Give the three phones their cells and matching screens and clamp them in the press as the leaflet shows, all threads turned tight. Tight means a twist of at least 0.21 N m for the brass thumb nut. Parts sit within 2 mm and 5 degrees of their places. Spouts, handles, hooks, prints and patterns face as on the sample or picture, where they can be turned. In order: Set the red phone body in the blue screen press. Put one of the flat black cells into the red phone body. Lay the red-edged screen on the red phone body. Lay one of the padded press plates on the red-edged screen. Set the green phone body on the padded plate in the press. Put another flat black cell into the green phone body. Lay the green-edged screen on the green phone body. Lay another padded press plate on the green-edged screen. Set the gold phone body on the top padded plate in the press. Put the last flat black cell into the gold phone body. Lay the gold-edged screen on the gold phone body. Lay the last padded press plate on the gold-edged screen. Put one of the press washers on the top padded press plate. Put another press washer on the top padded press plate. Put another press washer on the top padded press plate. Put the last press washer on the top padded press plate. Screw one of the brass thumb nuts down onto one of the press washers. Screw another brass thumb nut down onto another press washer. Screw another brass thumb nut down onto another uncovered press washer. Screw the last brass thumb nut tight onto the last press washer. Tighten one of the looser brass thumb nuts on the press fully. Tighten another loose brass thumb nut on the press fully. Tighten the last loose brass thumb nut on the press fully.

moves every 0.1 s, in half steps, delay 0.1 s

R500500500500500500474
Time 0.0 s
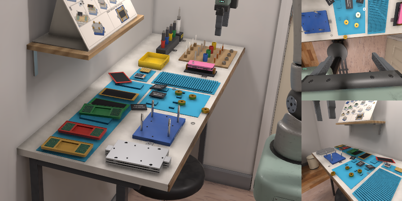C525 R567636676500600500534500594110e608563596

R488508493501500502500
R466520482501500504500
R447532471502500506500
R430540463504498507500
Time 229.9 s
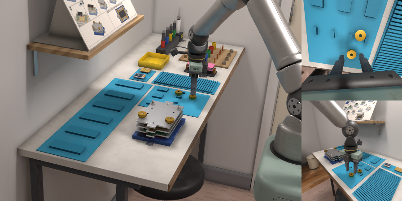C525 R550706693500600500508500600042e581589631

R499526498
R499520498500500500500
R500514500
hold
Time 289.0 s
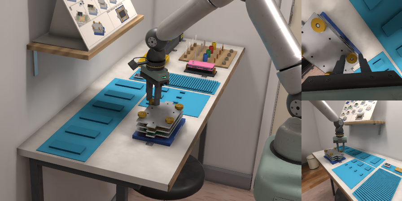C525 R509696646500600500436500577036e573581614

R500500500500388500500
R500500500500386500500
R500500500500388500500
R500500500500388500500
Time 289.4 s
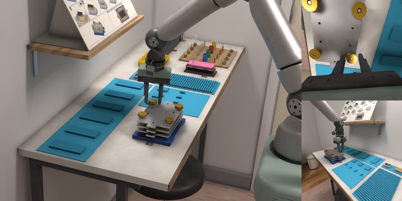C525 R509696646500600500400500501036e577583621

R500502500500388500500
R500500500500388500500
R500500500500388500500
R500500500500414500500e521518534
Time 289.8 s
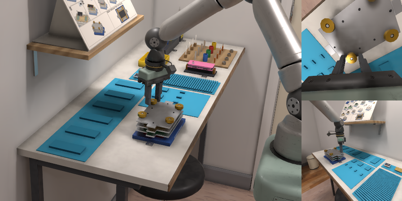C525 R509696646500600500434500425036e582586628

R500500500500458500500
hold
hold
hold
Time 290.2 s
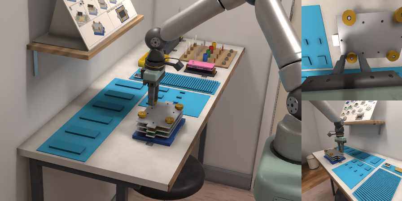C525 R509696646500600500469500405036e584589632

R500500500500502500482
hold
hold
hold
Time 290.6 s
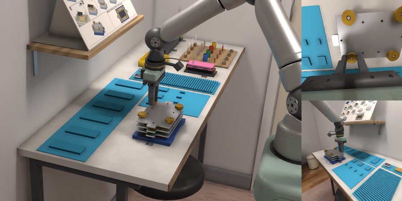C525 R509696646500600500468500405028e584589632

R500500500500526500500
R500500500500572500500
R500500500500604500500
R499500498500614500500
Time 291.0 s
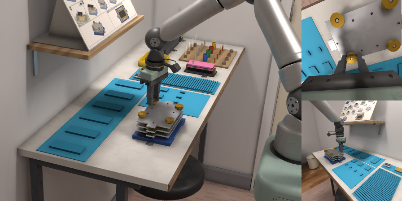C525 R509696646500600500437500423028e583587630

R499500498500614500500
R499500498500614500500
R500500500500614500500
R499500498500614500500
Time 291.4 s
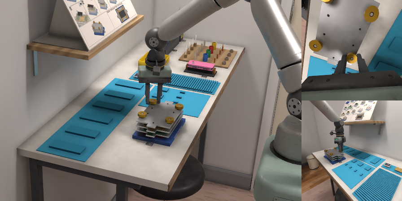C525 R509696646500600500400500499028e578584623

R499500498500614500500
R499500498500614500500
R499502498500614500500
R499502498500614500500
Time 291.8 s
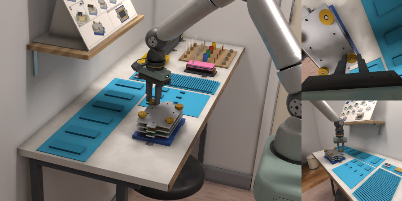C525 R509696646500600500435500576028e574582616

R500502500500614500500
R500502500500614500500
R500502500500614500500
R500502500500616500500
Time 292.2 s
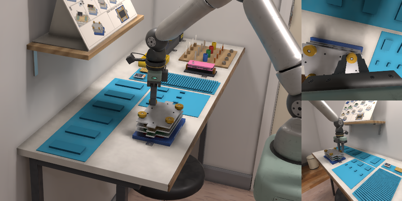C525 R509696646499600500516500599028e570581609

R500502500500614500500
R500502500500614500500
R500502500500616500500
R500502500498616501500
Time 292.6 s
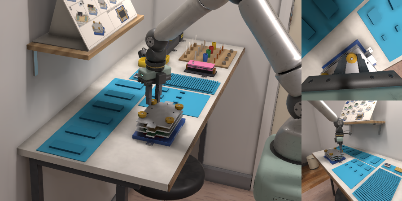C525 R509696646500600500586500550028e565581602

R500502500498614501500
R500502500500614500500
R500502500500614500500
R500502500500614500500
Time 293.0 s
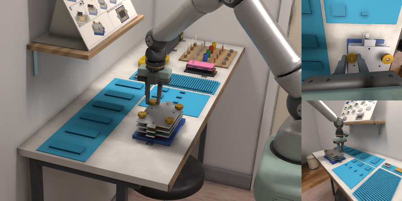C525 R509696646500600500594500466028e561582596

R500502500500614500500
R500502500500616500500
R500502500500616500500
R500502500499614498500
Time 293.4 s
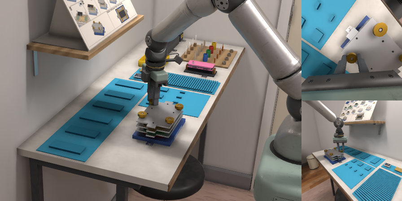C525 R509696646499600500534500406028e556584589

R500500500499588498500
R500500500500542500500
hold
R500500500500502500500
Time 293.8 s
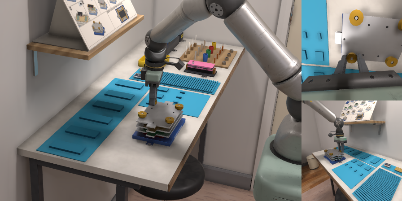C525 R509696646500600500484500401028e552586585

hold
hold
R500500500500544500500
R500502500500588500500
R500502500500602500500
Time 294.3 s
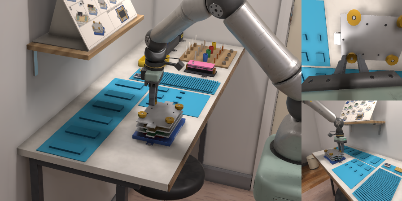C525 R509696646500600500471500404029e551587583

R500502500500598500500
R500500500500562500500
hold
hold
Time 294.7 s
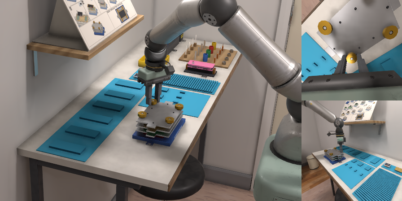C525 R509696646500600500420500440028e547590579

hold
R500500500500504500513
hold
hold
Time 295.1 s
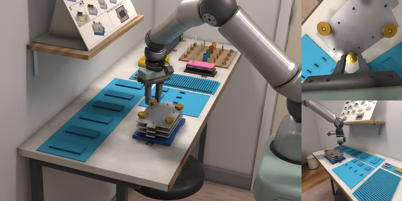C525 R509696646500600500419500441040e547591579

hold
R500498500500486500500
R500492500500460500500
R500484500500434500500
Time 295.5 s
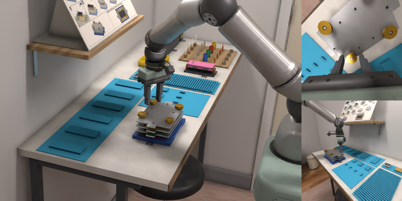C525 R509696646500600500424500435040e547590579

R500478500500412500500
R503480495500398500500
R503486489500396500500
R506494484500396500500
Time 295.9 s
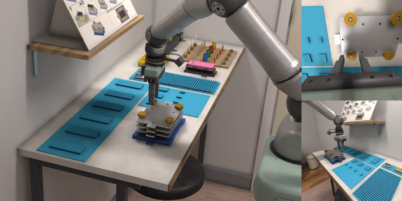C525 R509691645500600500483500402040e553585583

R509498481500396500500
R509500479500396500500
R508500477500394500500
R508500477500394500500
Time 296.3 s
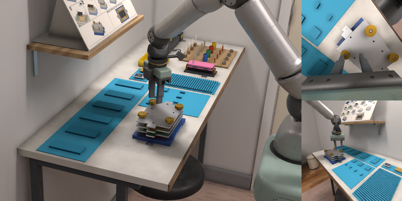C525 R511691641500600500559500419040e559580586

R510498477500396500500
R508500477500396500500
R508500477498396501500
R509500479500396500500
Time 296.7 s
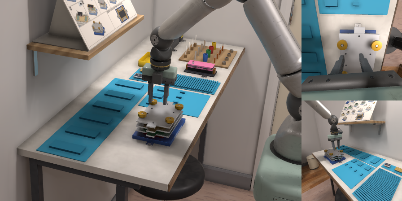C525 R513691636499600500599501486040e566576589

R509500479500396500500
R508500477499396498500
R508500477499394498500
R508500477500396500500
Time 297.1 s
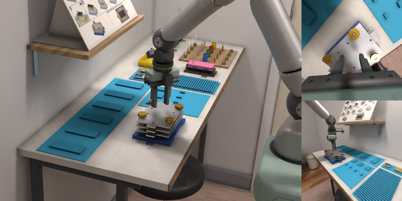C525 R515691631500600500579500562040e571574592

R508500477500396500500
R510498477500396500500
R508498477500396500500
R509500479500396500500
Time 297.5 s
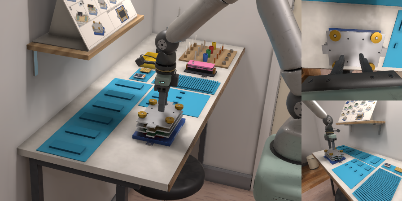C525 R517691626500600500511500599040e576572594

R508500477500396500500
R510500477500394500500
R508500477500394500500
R509500479500396500500
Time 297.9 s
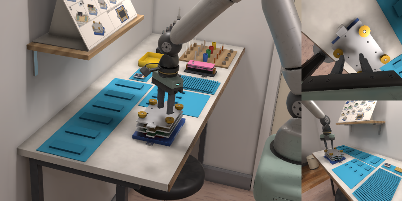C525 R519691621500600500435499576040e580570597

R509500479500396500500
R508500477500396500500
R508500477500396500500
R509500479500394500500
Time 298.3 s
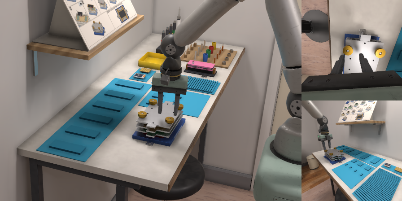C525 R521691616500600500400500507040e584569599

R509502479500394500500
R506506484500396500500
R502514491500400500500
R499520498500410500500
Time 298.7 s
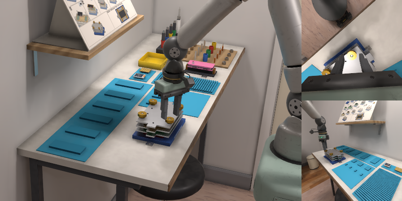C525 R522692612500600500426500433040e587569602

R500520500500422500500
R500514500500442500500
R500508500500462500500
R500504500500478500500
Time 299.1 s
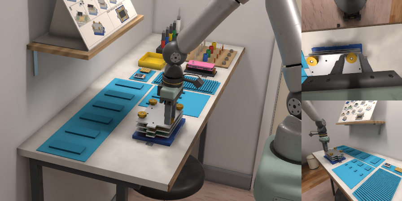C525 R522695612500600500470500405040e586572608

hold
hold
hold
R500500500500500500478
hold
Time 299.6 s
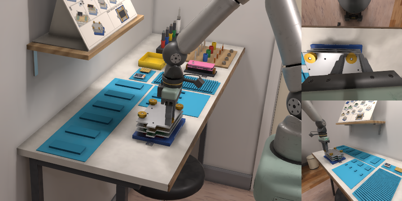C525 R522696612500600500476500403040e586573609

hold
hold
R500500500500526500500
R500500500500570500500
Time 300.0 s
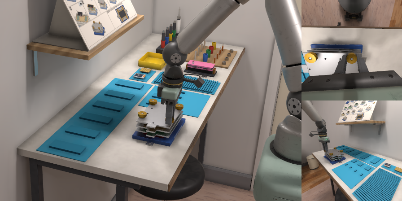C525 R522696612500600500476500403027e586573609

R500500500500600500500
R500500500500610500500
R500500500500610500500
R500500500500610500500
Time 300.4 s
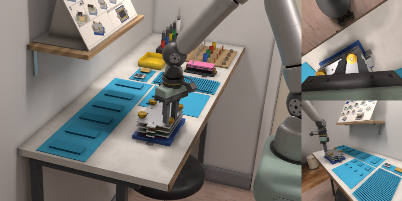C525 R522696612500600500421500438027e584571604

R500500500500610500500
R500500500500610500500
R500500500500610500500
R500500500500610500500
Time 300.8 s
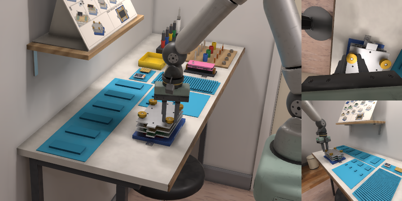C525 R522696612500600500402500518027e582570598

R500500500500610500500
R500500500500610500500
R500500500500610500500
R500500500500610500500
